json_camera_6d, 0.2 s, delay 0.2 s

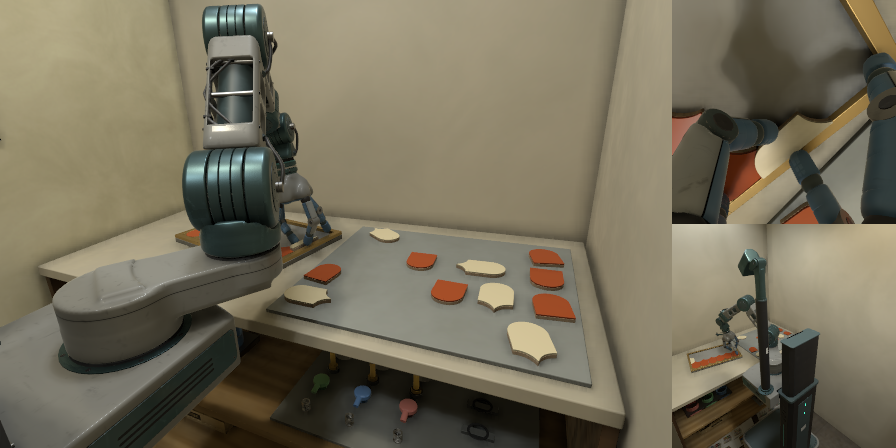R -86 36 963, 20 96 19, 76 -3 -65, 22, tips 0 -21 157, 98 0 156, 0 20 157, -96 0 156. Base. Camera 379, -5 -94 -33
{"arm": {"position": [-0.086, 0.036, 0.963], "rotation": [0.619, -0.279, 0.734, 0.759, -0.027, -0.650], "gripper": 0.022, "thumb": [0.000, -0.021, 0.157], "index": [0.098, 0.000, 0.156], "middle": [0.000, 0.020, 0.157], "ring": [-0.096, 0.000, 0.156]}, "base": [0.000, 0.000, 0.000]}

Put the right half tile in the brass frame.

{"arm": {"position": [-0.086, 0.037, 0.963], "rotation": [0.618, -0.282, 0.734, 0.759, -0.027, -0.650], "gripper": 0.032, "thumb": [0.000, -0.026, 0.157], "index": [0.098, 0.000, 0.155], "middle": [0.000, 0.026, 0.157], "ring": [-0.097, 0.000, 0.156]}, "base": [0.000, 0.000, 0.000]}
